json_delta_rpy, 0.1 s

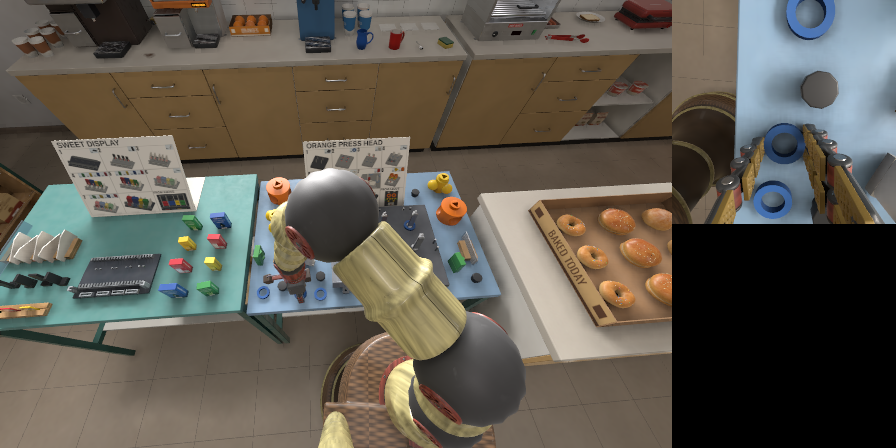R 323 342 21, 0 1 -100, 97 26 0, 43. Base. Camera 44 200 930, 54 3 -84, 6 -100 0

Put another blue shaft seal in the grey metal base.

{"arm": {"position": {"x": 1.5, "y": -1.5, "z": 11.7}, "grip": 0.26}}
